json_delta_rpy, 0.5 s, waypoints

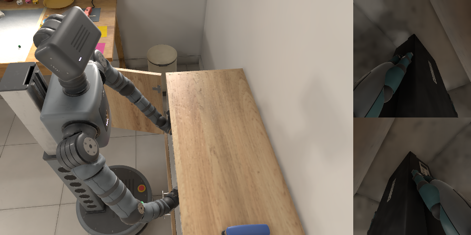R 457 -56 642, 27 96 -5, 95 -27 -16, 28, tips 55 104 74, 27 142 99, 5 152 103, -17 144 98, -40 124 84. L 456 56 642, 27 -96 -4, -95 -27 17, 29, tips 56 -104 75, 26 -143 97, 4 -152 103, -17 -143 100, -40 -123 85. Camera 293 -569 1714, 7 60 -79, 99 -10 1

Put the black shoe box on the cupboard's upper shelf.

{"right": {"position": {"x": -2.2, "y": 12.0, "z": -3.3}, "rotation": {"roll": 0.9, "pitch": -0.1, "yaw": 2.7}, "grip": 0.14, "thumb": {"thumb_x": 0.0, "thumb_y": -0.1, "thumb_z": 0.1}, "index": {"index_x": 0.1, "index_y": 2.3, "index_z": -4.3}, "middle": {"middle_x": -1.0, "middle_y": -16.5, "middle_z": 14.6}, "ring": {"ring_x": 0.0, "ring_y": 0.3, "ring_z": -1.1}, "little": {"little_x": -0.2, "little_y": 1.1, "little_z": -0.9}}, "left": {"position": {"x": -0.8, "y": -11.6, "z": -2.2}, "rotation": {"roll": -1.1, "pitch": -0.6, "yaw": -2.7}, "grip": 0.15, "thumb": {"thumb_x": 0.4, "thumb_y": 0.3, "thumb_z": -0.1}, "index": {"index_x": 0.0, "index_y": -0.7, "index_z": -0.7}, "middle": {"middle_x": -0.2, "middle_y": 14.1, "middle_z": 13.8}, "ring": {"ring_x": -0.6, "ring_y": -1.2, "ring_z": -3.6}, "little": {"little_x": 0.0, "little_y": 0.0, "little_z": -0.2}}}
